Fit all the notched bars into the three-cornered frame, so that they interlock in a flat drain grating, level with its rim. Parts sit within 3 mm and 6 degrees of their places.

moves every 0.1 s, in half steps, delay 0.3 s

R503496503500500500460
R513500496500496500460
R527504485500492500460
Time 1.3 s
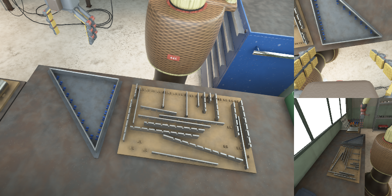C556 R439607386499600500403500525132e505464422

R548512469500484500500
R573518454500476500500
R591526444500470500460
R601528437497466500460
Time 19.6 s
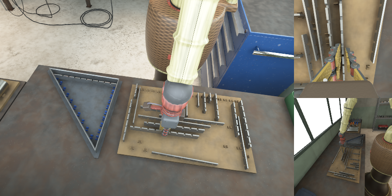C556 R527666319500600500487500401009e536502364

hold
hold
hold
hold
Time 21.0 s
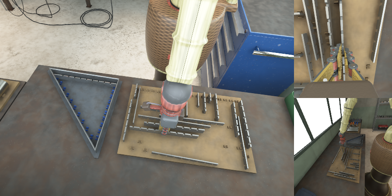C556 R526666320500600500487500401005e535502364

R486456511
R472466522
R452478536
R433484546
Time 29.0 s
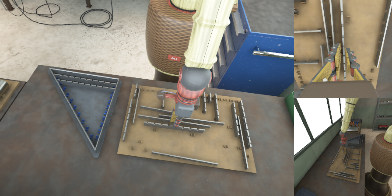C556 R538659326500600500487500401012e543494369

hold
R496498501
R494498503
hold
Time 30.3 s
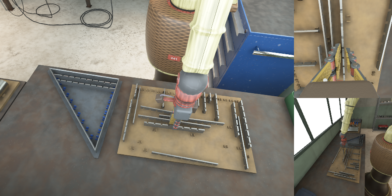C556 R537663325500600500488500401012e542497367

hold
R500498503500500500488
R500498503
hold
hold
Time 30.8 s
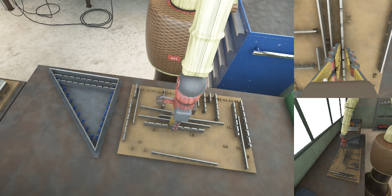C556 R538666325499600499488499401012e542499366

hold
hold
hold
hold
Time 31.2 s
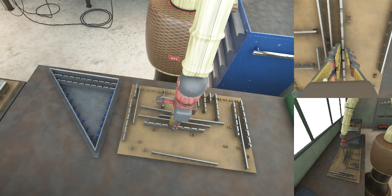C556 R538666325499600500488499401011e542500365

hold
hold
hold
hold
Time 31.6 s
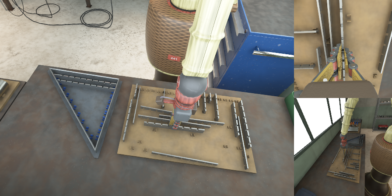C556 R538666325499600500488499401005e542500365

R499482501
R499468501
R499456501
R496452504
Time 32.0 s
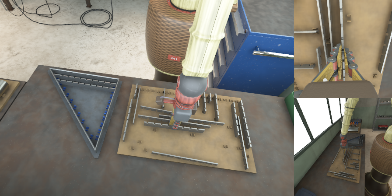C556 R538666326499600500488500401005e542500365

R483456508
R467466518
R446478528
R426484536
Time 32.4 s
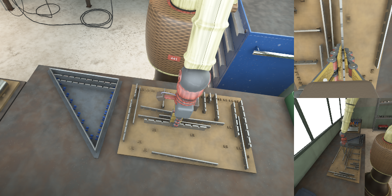C556 R537659326499600499488499401004e543494369

R408488546
R395492553500502500500
R388496557
R386496556
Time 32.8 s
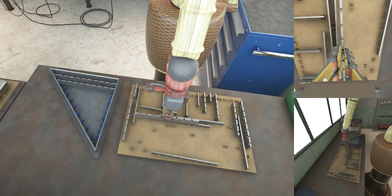C556 R527654331500600499488499401004e536489374

R388494554500502503500
R388494554
R386494556501502501500
R385496554501502501500
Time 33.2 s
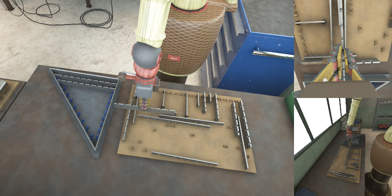C556 R503653342501600499487499401004e520488380

R386496556
R388498554500502503500
R389496553
R392496553501502501500
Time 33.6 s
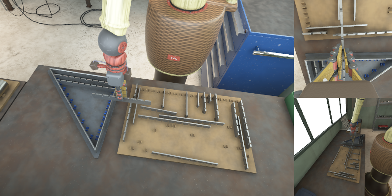C556 R478653353501600499486499401004e505489389

R405496546
R422500537
R442502529
R459504521
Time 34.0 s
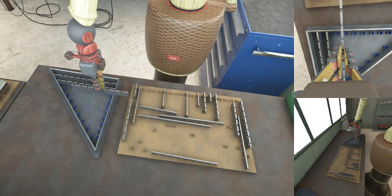C556 R453653364501600499485499401004e491492397

R477508511
R490510507
R497504503
hold
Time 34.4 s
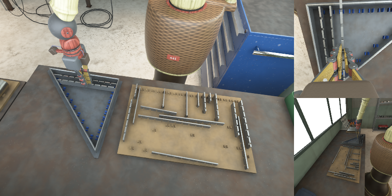C556 R439655371500600500485500401004e483495402

hold
hold
hold
hold
R506496500
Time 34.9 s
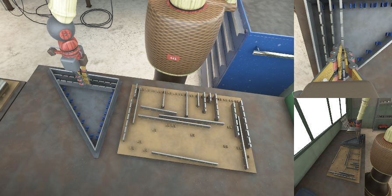C556 R437657372500600500485500401004e482497402

hold
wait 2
R503500500499502501500
R501508499
R503516500
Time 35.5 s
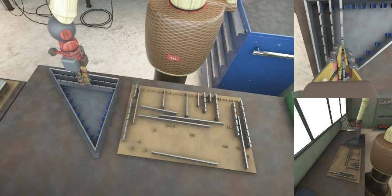C556 R438657372500600500485500401004e482497401

R501520501
R501522501
R501520501
R504516501
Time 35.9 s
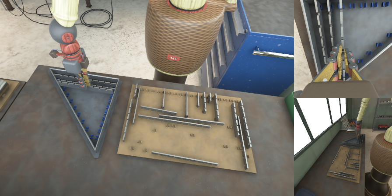C556 R438660371499600499484499401004e481499401

R503508500
R504504501
R504504501500500500510
R504502501500500500506
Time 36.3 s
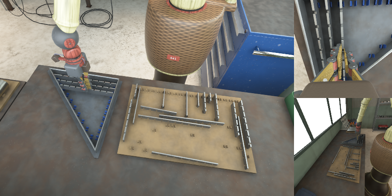C556 R438665371499600499484499401005e479503399

hold
hold
hold
hold
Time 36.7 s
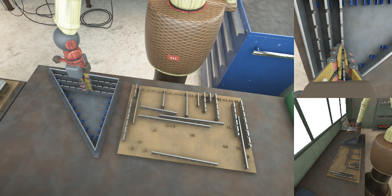C556 R438667371499600499484499401006e479504399

hold
hold
R503488500
R503480500
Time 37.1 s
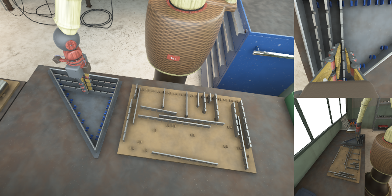C556 R438667371499600499484499401012e479504399

R501472501
R506468503
R516464499
R534464495500502500500
R559468489501506501500
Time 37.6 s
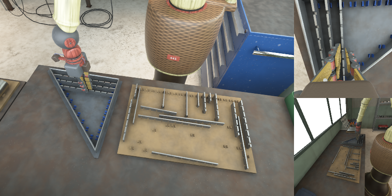C556 R438664371499600499484499401012e480502400

R581476482500510500500
R602486478500516500500
R618492477501524499500
R626496474501528499500
